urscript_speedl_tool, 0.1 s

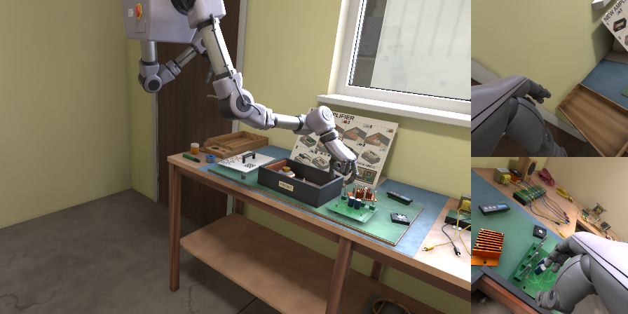R 400 419 1066, 0 100 1, 76 0 -65, 41, tips 15 19 124, 23 75 125, 5 74 125, -11 40 66, -27 38 59. L -83 183 1739, 0 100 0, -83 0 -56, 96, tips 15 12 123, 26 -105 124, 5 -106 125, -16 -106 122, -40 -102 103. Base. Camera 536, 2 32 95, 100 -7 0

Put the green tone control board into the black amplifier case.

speedl(in_tool([0.000, 0.000, 0.000, 0.00, 0.00, 0.00]), a=5) # right
rq_move(146) # right
set_thumb([0.000, 0.000, 0.000]) # right
set_index([0.000, 0.000, 0.000]) # right
set_middle([0.000, 0.000, 0.000]) # right
set_ring([0.000, 0.000, 0.000]) # right
set_little([0.000, 0.000, 0.000]) # right
speedl(in_tool([0.000, 0.000, 0.000, 0.00, 0.00, 0.00]), a=5) # left
rq_move(0) # left
set_thumb([0.000, 0.000, 0.000]) # left
set_index([0.000, 0.000, 0.000]) # left
set_middle([0.000, 0.000, 0.000]) # left
set_ring([0.000, 0.000, 0.000]) # left
set_little([0.000, 0.000, 0.000]) # left
set_base([0.049, -0.200, 0.00])
